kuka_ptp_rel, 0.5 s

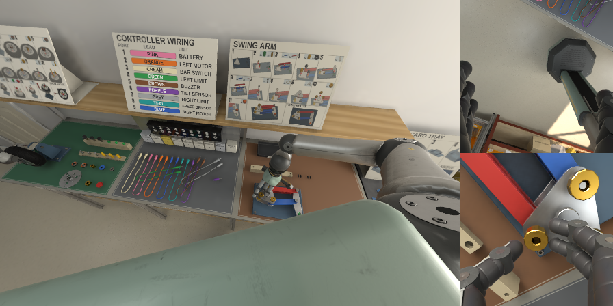R joints 47 56 -82 108 -69 -30 7, 378 -278 889, 0 0 -100, -62 79 0, 27, tips 0 -23 144, 23 22 146, 0 21 147, -23 102 129. L joints 9 139 5 117 -77 50 -148, 361 428 1402, 0 0 -100, 0 -100 0, 126, tips 0 76 145, 23 -74 147, 0 -74 147, -23 -74 147. Torso joints 923. Base. Head -13 56. Camera 123 -16 1638, 54 -13 -83, -22 -97 0

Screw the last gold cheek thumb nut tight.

R: PTP_REL {A1 -0.17, A2 0.08, A3 0.06, A4 0.14, A5 0.16, A6 -0.32, A7 0.64}
R: GRIP(15.1)
R: SET_thumb({thumb_x 0.0, thumb_y 4.9, thumb_z 1.0})
R: SET_index({index_x 0.0, index_y -7.0, index_z 1.1})
R: SET_middle({middle_x 0.0, middle_y -8.3, middle_z 0.2})
